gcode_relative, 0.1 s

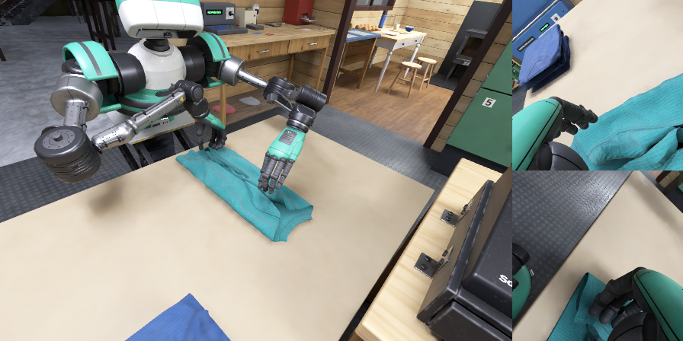R 299 31 841, 1 -19 -98, -1 98 -19, 28, tips 15 25 124, 21 69 125, 4 68 125, -13 69 122, -27 71 109. L 601 31 896, 1 -1 -100, -17 99 -1, 96, tips 15 11 123, 21 -104 125, 4 -105 125, -13 -106 121, -28 -103 103. Base. Camera 924 -430 1331, -51 61 -61, 71 69 9

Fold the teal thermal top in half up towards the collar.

T1 G91 G1 X0.8 Y-4.5 Z3.0 A0.0 B0.0 C0.0 S28.7
T2 G91 G1 X1.7 Y5.7 Z2.7 A0.0 B-0.1 C0.9 S96.0
